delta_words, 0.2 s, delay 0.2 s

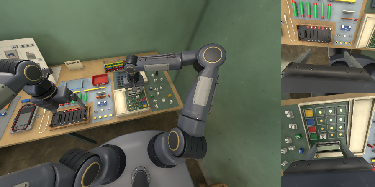R -40 556 372, 0 100 0, -98 0 -22, 78. L -326 428 199, 0 100 0, 98 0 20, 110. Base. Head -12 57. Camera 606, 0 84 54, 100 0 0

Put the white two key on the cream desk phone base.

R up 14 away 41 cw 17 L right 0 tipaway 0 B500500500
